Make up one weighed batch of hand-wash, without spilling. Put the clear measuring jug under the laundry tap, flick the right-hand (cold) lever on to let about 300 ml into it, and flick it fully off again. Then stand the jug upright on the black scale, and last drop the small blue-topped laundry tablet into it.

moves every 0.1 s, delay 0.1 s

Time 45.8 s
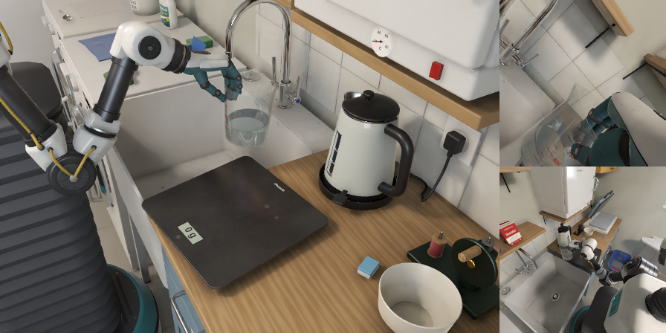C537 R487625475538593500581467550000t516540623i520556624m505551625r487554622l472563609e405649444

R500498476500517499500
R500499476499517499500
R499499476499517500500
R499500476500517500500
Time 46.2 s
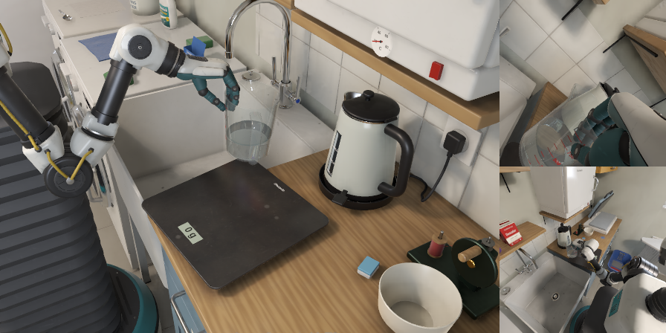C537 R487625466537593492589467532000t516540623i520556624m505551625r487554622l472563609e404650442

R500500476500517499500
R500500475499517499500
R499500475499517499500
R499499475499517499500
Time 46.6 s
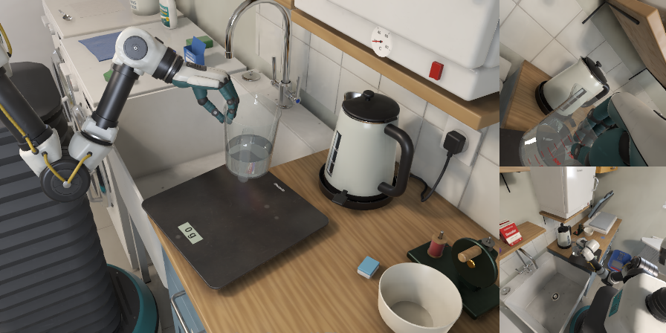C537 R488626456533593484594468511000t516540623i520556624m505551625r487554622l472563609e403650438

R500499476499517499500
R500500476499517499500
R500504478499515499500t496526487l499499500
R500508481499512499500
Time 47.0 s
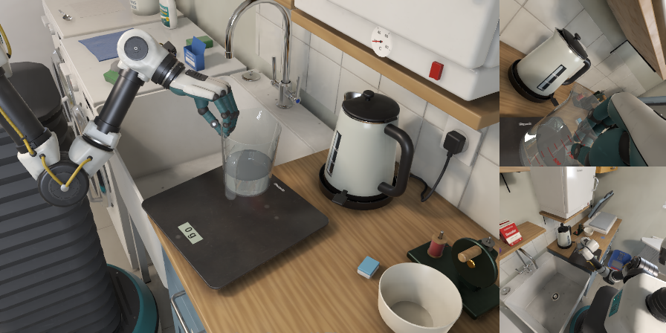C537 R488628444528593476594468486000t516540623i520556624m505551625r487554622l472563609e404649432

R499512488499508500500
R499513494500505500500
R499514498499502499500
R499513500
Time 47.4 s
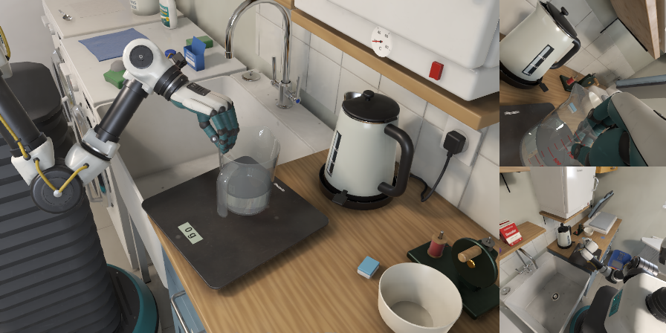C537 R488633439525593473592469477000t515540623i520556624m505551625r487554622l472563609e402649429

R498513500
R498514500t498522490i500487495m500491495l500498500
R499509501t498510496i500495498m500496498r500498499l500499500
R499503501t500499500i500501500m500501500r500501500l500501500
